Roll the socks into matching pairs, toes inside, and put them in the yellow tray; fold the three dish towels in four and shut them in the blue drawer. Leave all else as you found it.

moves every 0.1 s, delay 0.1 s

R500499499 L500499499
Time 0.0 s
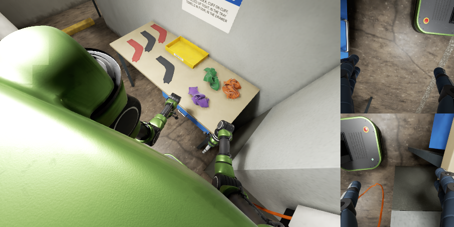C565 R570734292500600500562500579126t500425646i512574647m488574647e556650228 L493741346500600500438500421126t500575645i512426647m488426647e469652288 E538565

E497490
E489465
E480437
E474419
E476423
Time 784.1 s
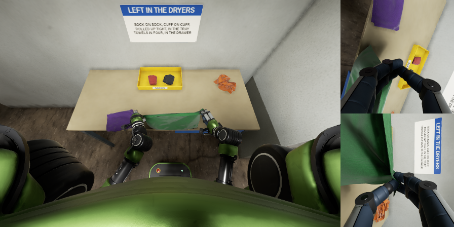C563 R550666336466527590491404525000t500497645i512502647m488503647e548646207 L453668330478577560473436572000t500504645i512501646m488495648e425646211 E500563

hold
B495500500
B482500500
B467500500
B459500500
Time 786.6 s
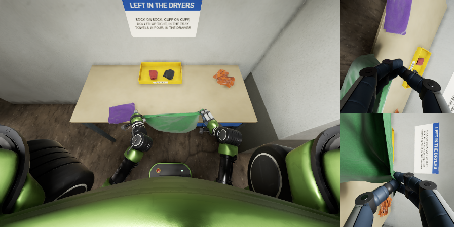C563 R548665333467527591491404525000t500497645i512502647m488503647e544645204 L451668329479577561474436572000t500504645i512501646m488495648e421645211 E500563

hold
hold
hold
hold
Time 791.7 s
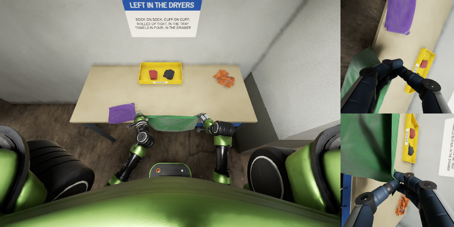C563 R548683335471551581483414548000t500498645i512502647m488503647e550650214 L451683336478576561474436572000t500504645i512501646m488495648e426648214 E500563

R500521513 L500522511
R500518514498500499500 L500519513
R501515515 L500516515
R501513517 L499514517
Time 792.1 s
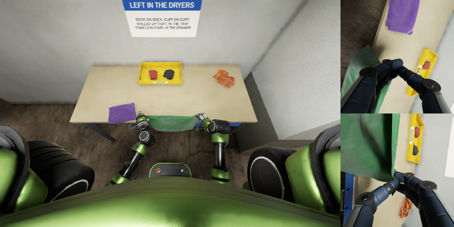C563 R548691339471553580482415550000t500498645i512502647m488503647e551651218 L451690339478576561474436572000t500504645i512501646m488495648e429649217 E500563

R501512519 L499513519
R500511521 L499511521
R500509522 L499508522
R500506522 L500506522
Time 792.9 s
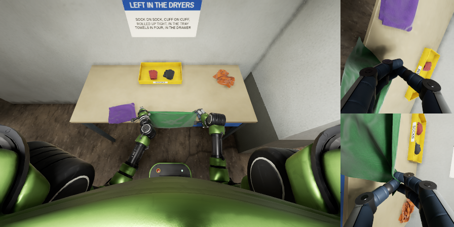C563 R548697351472554579482416551000t500498645i512502647m488503647e552654230 L451696351478577560474436572000t500504645i512501646m488495648e436653226 E500563

hold
hold
hold
hold
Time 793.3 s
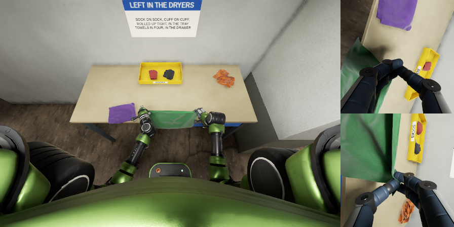C563 R548697352472554579482416551000t500498645i512502647m488503647e553654231 L451696353478576561474436572000t500504645i512501646m488495648e436653227 E500563

hold
hold
hold
hold
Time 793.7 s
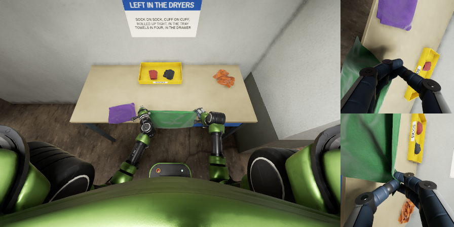C563 R548697352472554579482416551000t500498645i512502647m488503647e553654231 L451697353478576561474436572000t500504645i512501646m488495648e436653227 E500563

hold
hold
hold
hold
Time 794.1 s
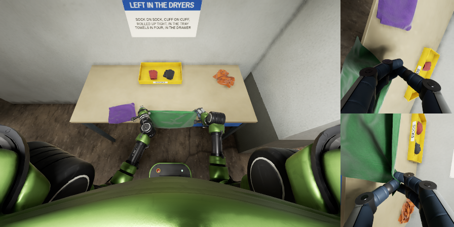C563 R548697352472554579482416551000t500498645i512502647m488503647e553654231 L451697353478576561474436572000t500504645i512501646m488495648e436653227 E500563

R500500503501500500500 L500501503
R500502507502500500500 L500503507
R500505514503500501500 L500505514
R500507519503500501500 L499507520
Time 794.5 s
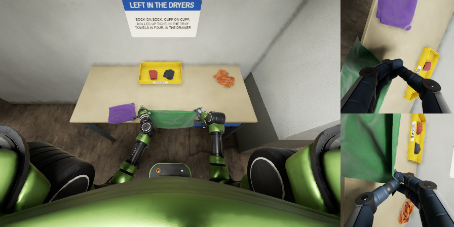C563 R548697353472554579482416550000t500498645i512502647m488503647e553654232 L451697354478576561474436572000t500504645i512501646m488495648e437653228 E500563

R501509524504500501500 L499508524
R501510527504500501500 L499509527
R501510529505500502500 L499510528
R500509529505500502500 L500509529
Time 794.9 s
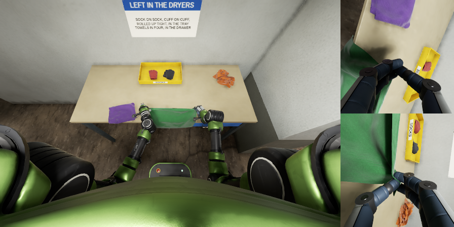C563 R548700360471550581483414547000t500498645i512502647m488503647e553655237 L451699361478577560474436572000t500504645i512501646m488495648e439654234 E500563

R500509529 L500509529
R500509529503500501500 L499509529
R500509529 L499509530
R500508530 L500508530
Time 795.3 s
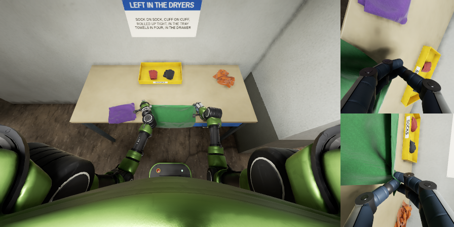C563 R548703369470546583485411544000t500498645i512502647m488503647e554655245 L451703370478577560474436572000t500504645i512501646m488495648e443655242 E500563

R500507530501500500500 L499508530
R501507530 L499508530
R501508530 L499508530
R501507530 L500507530
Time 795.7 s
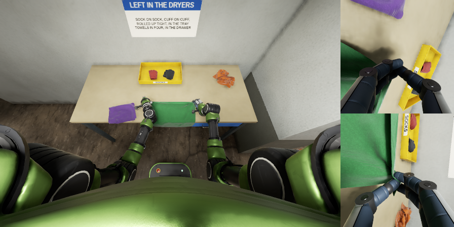C563 R548706379470545584485411543000t500498645i512502647m488503647e555654254 L451705379478576560474436572000t500504645i512501646m488495648e445655251 E500563

R500507530 L500507530
R500506530 L499507530
R500506530 L499507530
R500506530 L499506530
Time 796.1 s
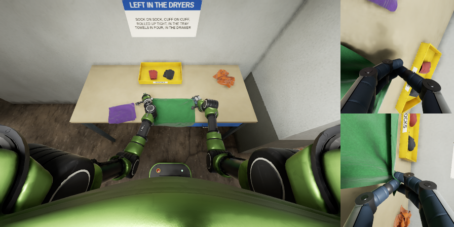C563 R548708388470545584485411543000t500498645i512502647m488503647e555653264 L451708389478576560474436572000t500504645i512501646m488495648e448653261 E500563

R500506531 L499506530
R500506531 L499506530
R500505531 L499505530
R500505530 L500505530
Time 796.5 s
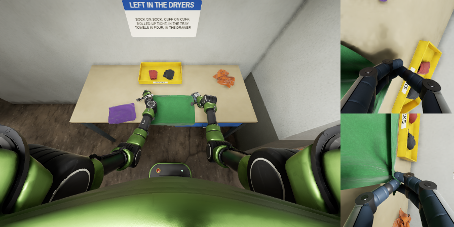C563 R548711398470545584485411543000t500498645i512502647m488503647e556650274 L451710398478576561474435572000t500504645i512501646m488495648e450651272 E500563

R500505530 L500505530
R500504530 L500505530
R500504529 L499504529
R500503527 L499504527
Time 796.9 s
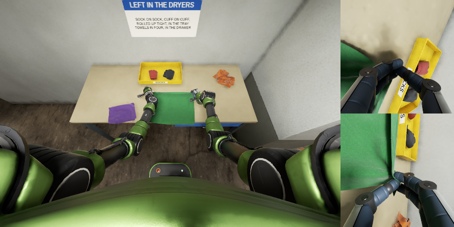C563 R548713407470545584485411543000t500498645i512502647m488503647e557645285 L452712408478576561474435572000t500504645i512501646m488495648e452646283 E500563

R500503522 L499503523
R500502517 L499502517
R500500511 L499500510
R501499505
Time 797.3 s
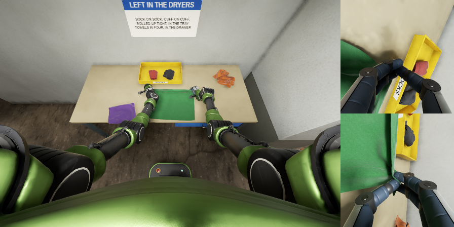C563 R548714415470545584485411543000t500498645i512502647m488503647e557639296 L452714416478576561474435572000t500504645i512501646m488495648e454639295 E500563

hold
hold
hold
hold
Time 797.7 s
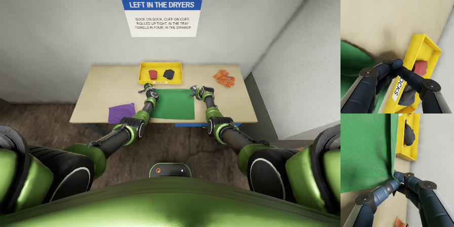C563 R549714416470545584485411543000t500498645i512502647m488503647e557637298 L451714417478576561474436572000t500504645i512501646m488495648e454637298 E500563

R500497495 L499497495
R500495491 L499495491
R499493485499501499500 L499492485
R499490480498501499500 L499490480
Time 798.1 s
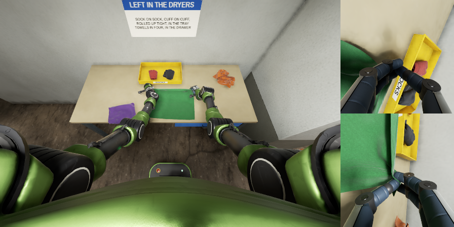C563 R548714415470545584485411543000t500498645i512502647m488503647e557638297 L451714416478577560474436572000t500504645i512501646m488495648e454638296 E500563

R499490476498502499500 L499489477
R500490473498502499500 L499490474
R500492472498502499500 L500491474
R500493472498502499500 L500493473
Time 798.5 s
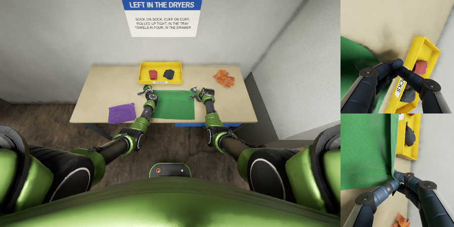C563 R548711409472548583485412545000t500498645i512502647m488503647e556643289 L451711410478576560474436572000t500504645i512501646m488495648e452644287 E500563

R499494473498502499500 L499495473
R499496473497502499500 L499496473
R499497472 L499498473
R499499472497502499500 L499499473
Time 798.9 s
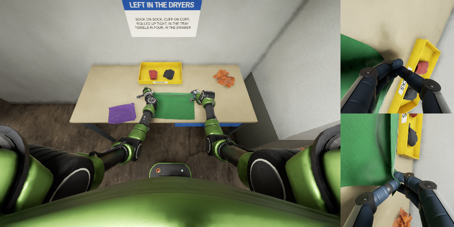C563 R548710401474550583485414548000t500498645i512502647m488503647e556648279 L451710402478577560474436572000t500504645i512501646m488495648e451649277 E500563

R499501471 L499501473
R499502472498502499500 L499503472
R500504472498502499500 L499504473
R500505472498502499500 L499505473
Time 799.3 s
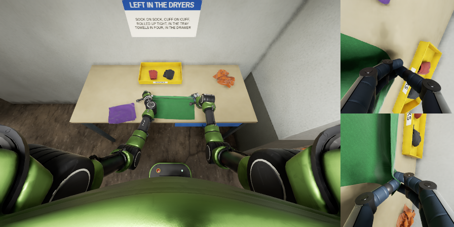C563 R548710392476553582485415550000t500498645i512502647m488503647e555651271 L451710394478576561474436572000t500504645i512501646m488495648e449652268 E500563

R500506472497502499500 L499506473
R499506473497502499500 L499507473
R499506473 L499507474
R499507473498502499500 L500508475
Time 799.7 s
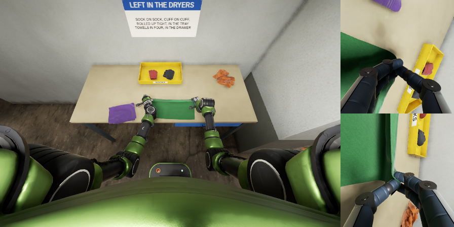C563 R548712384478555581486417553000t500498645i512502647m488503647e554653264 L451712386478576560474436572000t500504645i512501646m488495648e448653261 E500563

R500508474498502499500 L500509475
R500510475498502499500 L500510476
R500512475498502500500 L499512476
R499513476498502500500 L499512477
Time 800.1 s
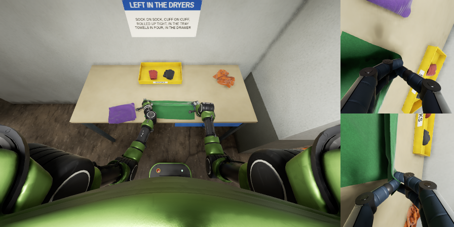C563 R548715377480557580486418555000t500498645i512503647m488503647e554654257 L451715379478576561474436572000t500504645i512501646m488495648e446654254 E500563

R499514476497502500500 L499514476
R499514476 L499515477
R500516476498502499500 L499516477
R500516477498502499500 L499517478
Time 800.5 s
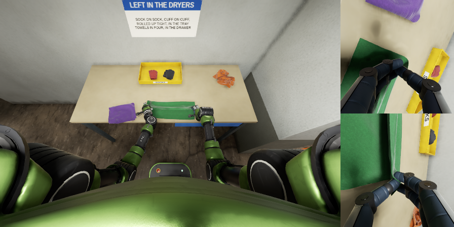C563 R547720369482559579487419558000t500498645i512503647m488503647e554655252 L451720372478576561474435572000t500504645i512501646m488495648e445655249 E500563

R500516478498502499500 L499517479
R499517479498501499500 L499517480
R500517480498501499500 L500517481
R500517481498501499500 L500517482
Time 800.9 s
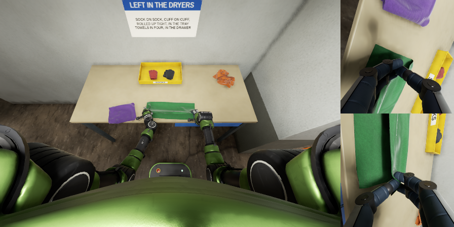C563 R547725363484561578488421560000t500498645i512503647m488503647e554655247 L451725366478576561474435572000t500504645i512501646m488495648e444655246 E500563

R500514485 L500515485
R500511488499501500500 L499511489
R500507492 L499507493
hold
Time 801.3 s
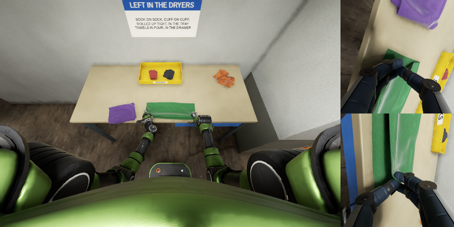C563 R547730359485562577488422561000t500498645i512503647m488503647e554655244 L451730362478576561474435572000t500504645i512501646m488495648e443655244 E500563

L500501498
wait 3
R500500499t500518489i500485491m500484491 Lt500482489i500512493m500518490
R500502499t500500496i500502497m500501497 Lt500499497i500495499m500500497
R500503499t500484500i500514499m500519500 Lt500514500i500481501m500483498
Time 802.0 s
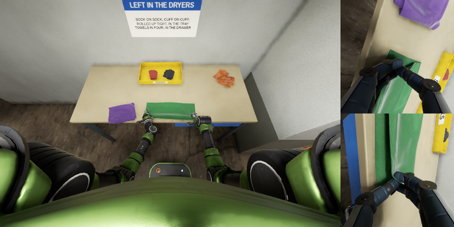C563 R547730358485562577488422561000t500498645i512503647m488503647e554655244 L451730361478576561474436572000t500504645i512501646m488495648e443655244 E500563

R500503499t500478501i500521500m500525500 Lt500521501i500476501m500475500
Rt500473502i500523500m500526500 Lt500522502i500480501m500475499
R500500499t500482501i500517500m500514500 L500499499t500518501i500483501m500486500
Rt500491500i500509500m500505500 L499498499t500509500i500490500m500495499
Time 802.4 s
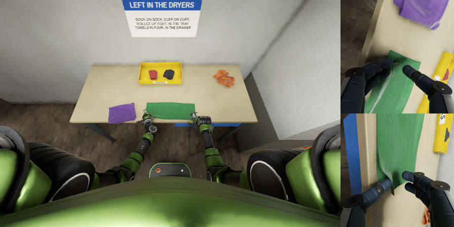C563 R547732358485562577488422561027t500478645i512520646m488524647e554655244 L450730361478576560474436572026t500521645i512481646m488475647e443655244 E500563

R500498499t500498500 Lt500504500
R500498498 L498499498m500501500
R500497498 L498499498
R501498497 L498499497
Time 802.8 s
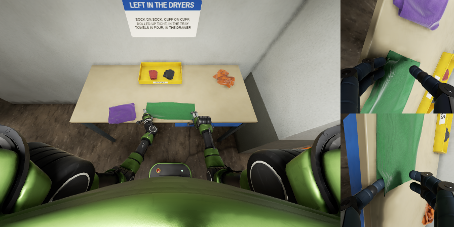C563 R547731358485562577488422561042t500470645i512529646m488529647e554655244 L450730361478576561474436572042t500530645i512471646m488470646e443655244 E500563

R501498497 L498499497
R501498496 L498499496
R500497496 L498499495
R500497495 L498499494
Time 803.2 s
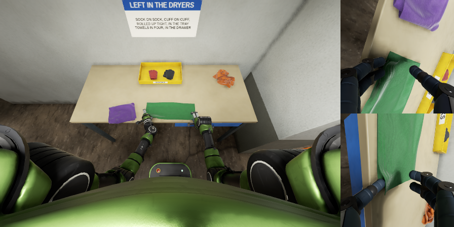C563 R547731357485562577488422561042t500470645i512529646m488529647e554655243 L450730360478576561474435572042t500530645i512471646m488471647e443655243 E500563

R500497495 L498499494
R500498494 L498499494
R501498493 L498499493
R501498492 L498499493
